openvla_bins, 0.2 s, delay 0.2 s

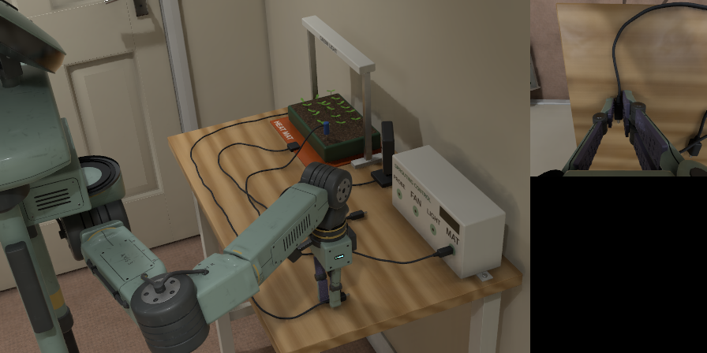R 125 220 1431, 9 84 54, -35 -48 81, 13. Camera 1811, -9 -84 -54

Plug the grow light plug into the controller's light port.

143 104 129 128 128 128 0
